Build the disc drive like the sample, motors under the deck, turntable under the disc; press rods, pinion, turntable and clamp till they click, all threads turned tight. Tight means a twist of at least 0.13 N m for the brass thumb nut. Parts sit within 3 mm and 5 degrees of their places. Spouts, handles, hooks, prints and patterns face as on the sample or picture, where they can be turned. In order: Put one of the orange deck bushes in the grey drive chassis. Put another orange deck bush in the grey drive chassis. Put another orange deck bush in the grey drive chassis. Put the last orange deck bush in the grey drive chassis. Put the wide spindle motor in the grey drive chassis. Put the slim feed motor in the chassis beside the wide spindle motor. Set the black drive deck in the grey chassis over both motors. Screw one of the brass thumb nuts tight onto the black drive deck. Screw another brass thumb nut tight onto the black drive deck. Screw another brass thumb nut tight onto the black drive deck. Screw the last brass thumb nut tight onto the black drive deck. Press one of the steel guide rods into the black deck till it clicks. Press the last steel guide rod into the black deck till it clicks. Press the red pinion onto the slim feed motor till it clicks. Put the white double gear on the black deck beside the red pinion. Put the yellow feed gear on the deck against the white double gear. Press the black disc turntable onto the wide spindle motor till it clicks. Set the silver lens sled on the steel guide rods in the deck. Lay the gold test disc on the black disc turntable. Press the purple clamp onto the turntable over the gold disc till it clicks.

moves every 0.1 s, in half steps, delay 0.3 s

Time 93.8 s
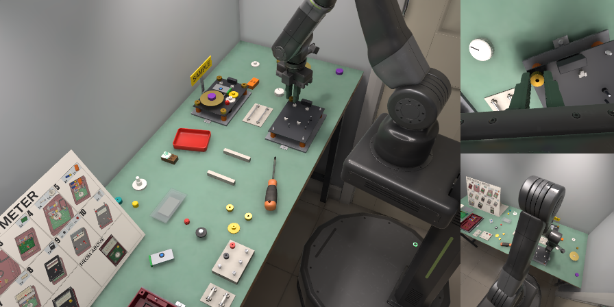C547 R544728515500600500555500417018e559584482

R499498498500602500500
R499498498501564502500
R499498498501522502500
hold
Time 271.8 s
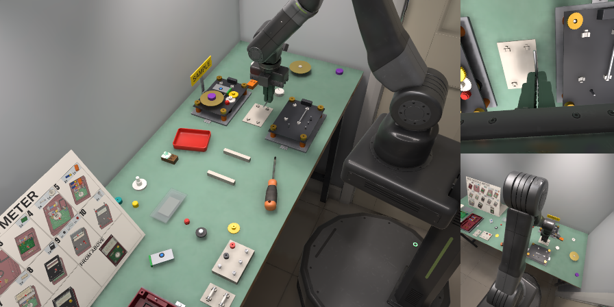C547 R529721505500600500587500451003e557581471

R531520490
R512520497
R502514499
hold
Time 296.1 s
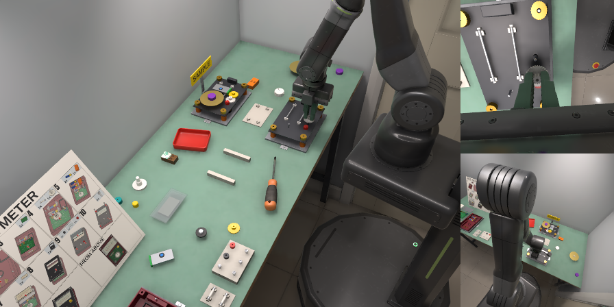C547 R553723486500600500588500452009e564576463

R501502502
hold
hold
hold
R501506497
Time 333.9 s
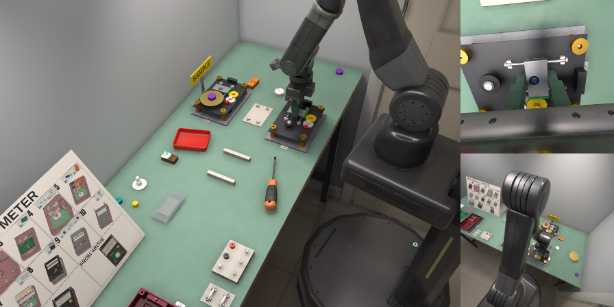C547 R546728498500600500548500588029e558581472

hold
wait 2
R502486499
R501472502
R503466512500502500500
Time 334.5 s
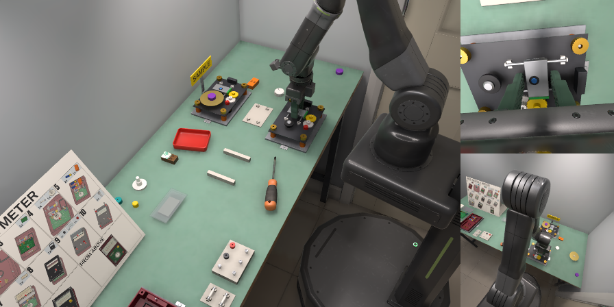C547 R546728498500600500548500588037e558582472

R506470528500504500500
R510478559500510500500
R515486588500518500540
R519494606502522499540
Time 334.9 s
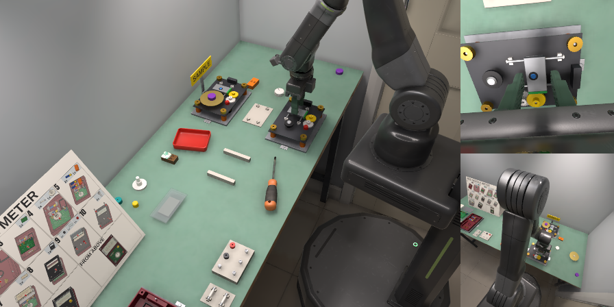C547 R546723500500600500549500587037e564578471

R520498612502524499540
R520498614500524500540
R521498616500526500529
R520500617502526499500
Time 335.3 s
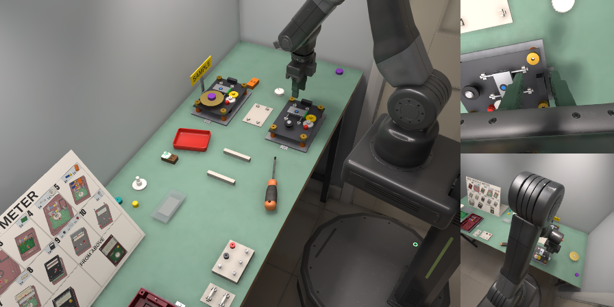C547 R549720519500600500560500580054e568580483

R519502615502526499500
R518506609502524499500
R519514602502524499500
R516524581502522499500
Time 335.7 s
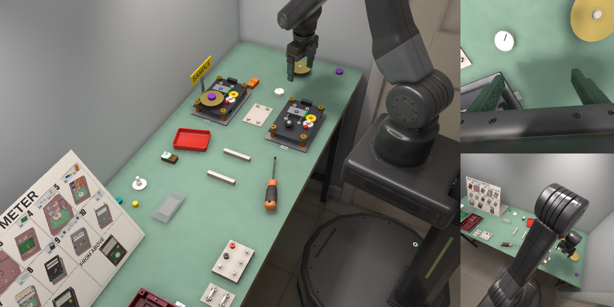C547 R553720545500600499575500567094e571587497

R511530557503518501500
R505528529501510502500
R501522511500504500500
R500510500502502499500
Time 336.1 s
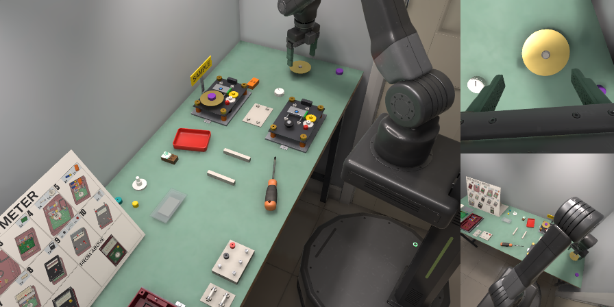C547 R557725566500600499585500553094e572596510

hold
hold
hold
hold
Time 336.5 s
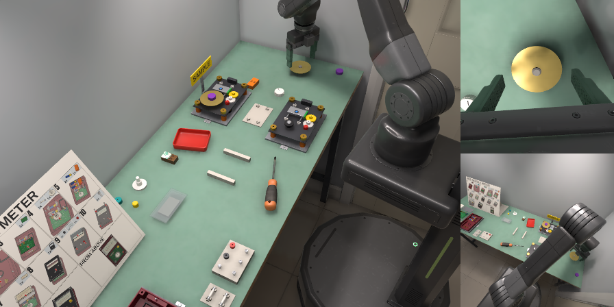C547 R558729569500600500587500549094e571598512

hold
hold
R498498496
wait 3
R502506499
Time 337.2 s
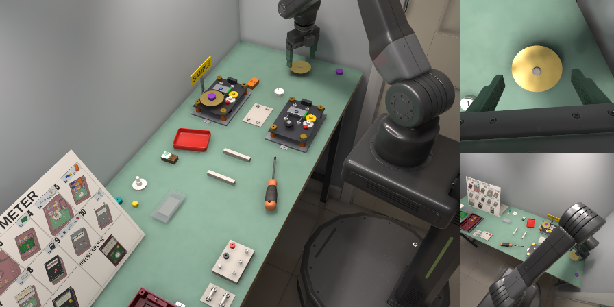C547 R557729568500600500587500550094e571598512

R502516499
R500524500
R499526498
R501520497
R501510497
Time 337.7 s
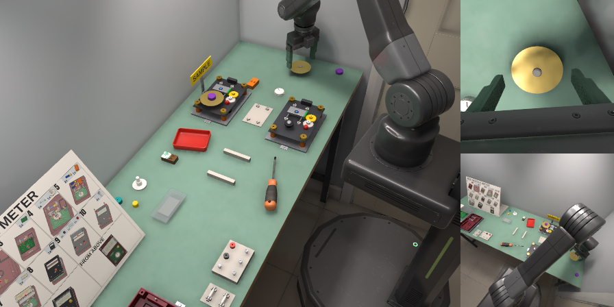C547 R557731569500600500587500550094e570600513

R501504497
hold
hold
R501498497500500500497
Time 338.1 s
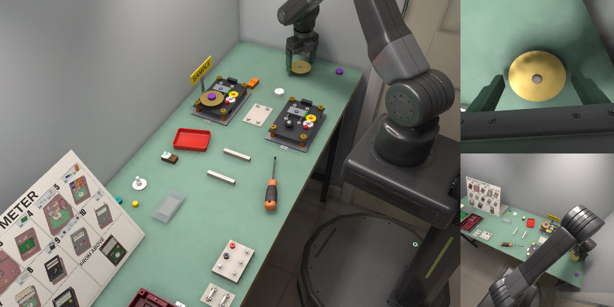C547 R557735569500600500587500550094e569602515

R501498497500500500496
hold
R499498498500500500497
hold
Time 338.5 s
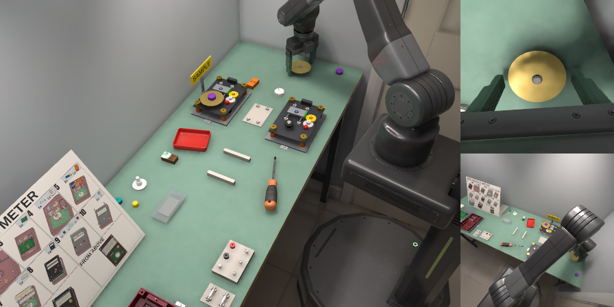C547 R557735569500600500587500550090e569602515

R501498497500500500497
R501498497
R501498497500500500497
hold
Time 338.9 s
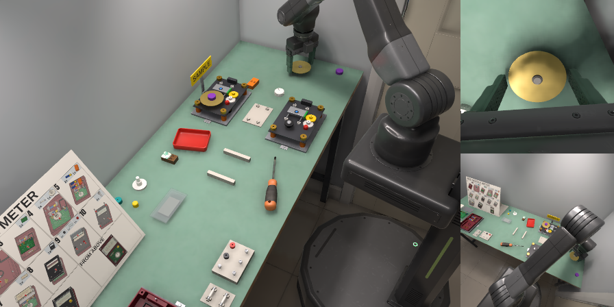C547 R557735569500600500587500550084e569602515

R499498498500500500497
hold
hold
hold
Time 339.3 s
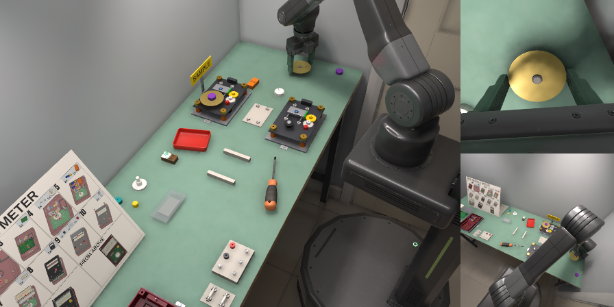C547 R557735569500600500587500550079e569602515

hold
R501486497
R500470496
R497448479501506502500
R492434460500514500500
R485442430500524500500
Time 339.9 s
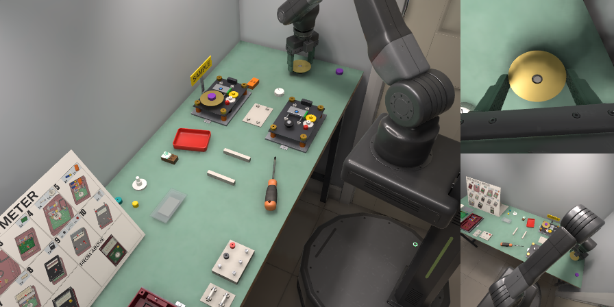C547 R557732568500600500587500550079e570600513

R479460404500532500500
R475478390500538500500
R475490386500540500500
R474496384500540500500
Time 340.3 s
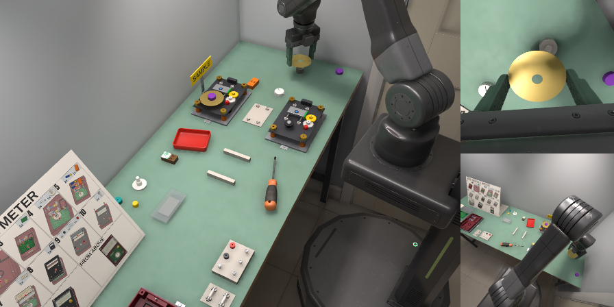C547 R554721554500600500594500534079e571589500

R475498386500540500500
R475498386498540501500
R475498386498542501500
R475500386498542501500
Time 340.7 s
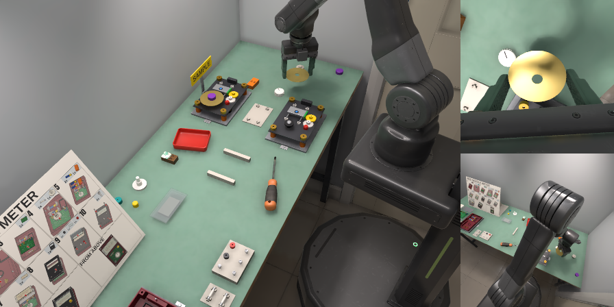C547 R548720530500600501600500504079e568582486

R476500388498540501500
R478500391500538500500
R478504397500536500500
R482508414498528501500
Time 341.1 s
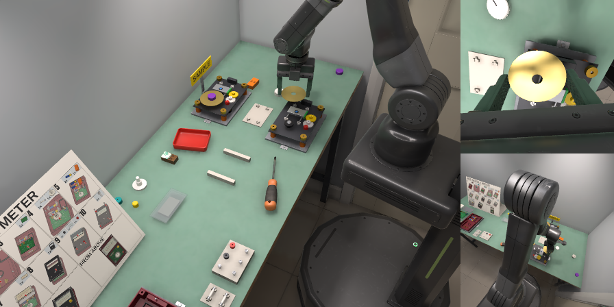C547 R542720505500600500596500473079e565578471

R485510434498520501500
R491514462498510501500
R496514482
R499508494
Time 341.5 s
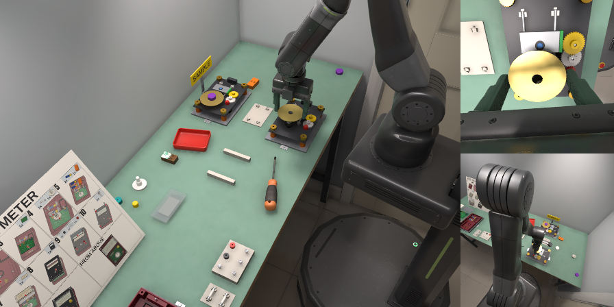C547 R538721486500600501588500453079e561577460

hold
hold
hold
hold
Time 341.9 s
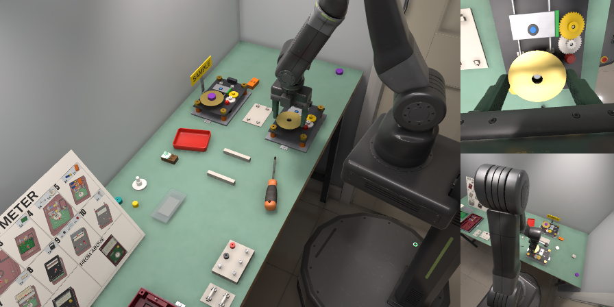C547 R538723483500600500588500452079e559578459

hold
R501500502
R502500504
R503500501
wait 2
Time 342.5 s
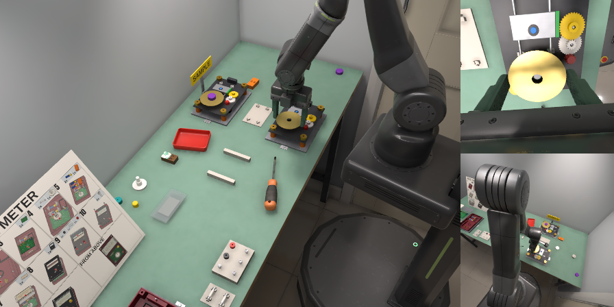C547 R538723484500600500588500452079e559578460

R502504499
R502510499
R502510499
R500506500
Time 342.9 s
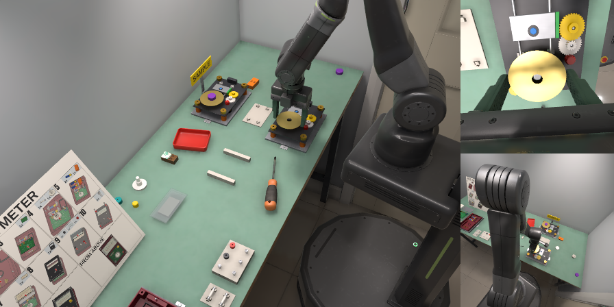C547 R538724484500600500588500452079e558578460

R501502502
hold
hold
R500500500
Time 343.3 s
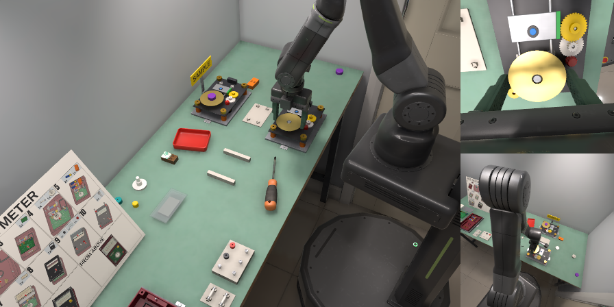C547 R538726484500600500588500452079e556579461

R499500498
R501500497
R504500498
R504502500
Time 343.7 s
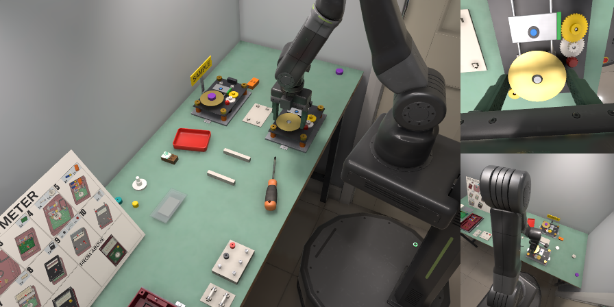C547 R537726484500600500588500452079e556579461

R503502501500502500500
R502502499
hold
hold
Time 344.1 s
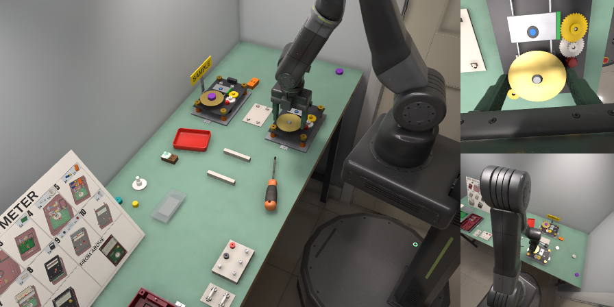C547 R538726484500600500588500452079e556580461

R500500500500500500510
hold
hold
hold
hold
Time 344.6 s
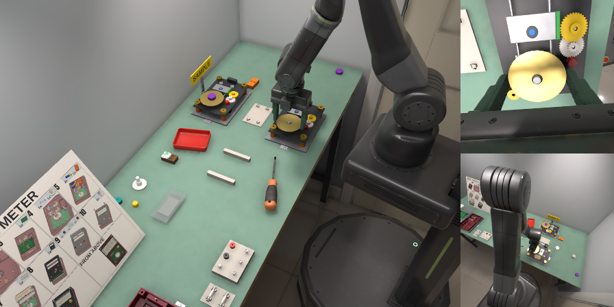C547 R538726484500600500587500451079e556580461

hold
R503486501
R506474504
R517472523
R535478546
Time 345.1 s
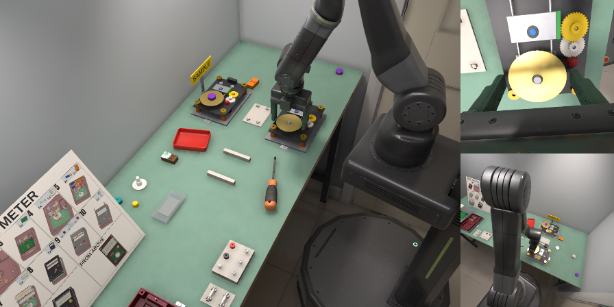C547 R538725484500600500587500451089e557579460

R552486573
R566492593500500500497
R570496602
R573498603
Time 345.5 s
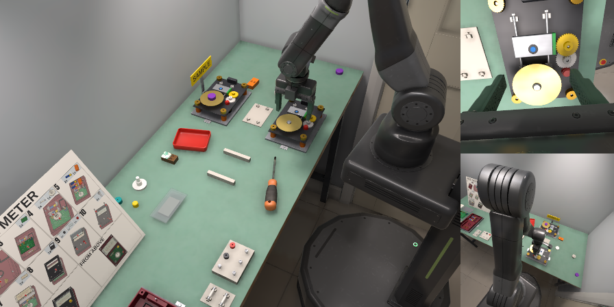C547 R545721493500600500587500451089e565576466

R573500603
R573500603502502499497
R573500603
R573500603502500499497
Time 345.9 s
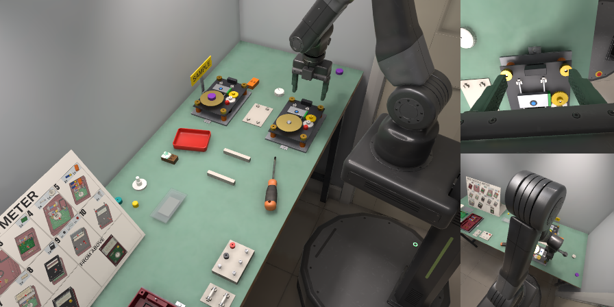C547 R560720516499600499587500451086e573577480

R573500603
R573500603502502499497
R571504599
R567508595501500497497
